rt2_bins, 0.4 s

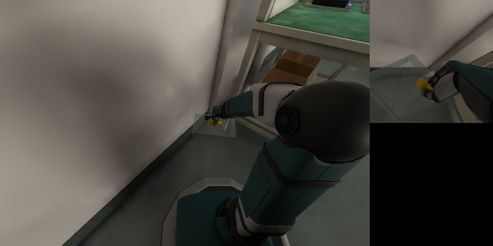R 509 9 397, 0 0 -100, 100 -1 0, 10, tips 17 32 125, 19 57 126, 4 56 124. Base. Head 0 50. Camera 17 173 972, 64 0 -77, 0 -100 0

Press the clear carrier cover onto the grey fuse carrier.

0 128 128 147 128 128 128 255 128 128 128 128 128 128 128 128 128 128 128 128 128 128
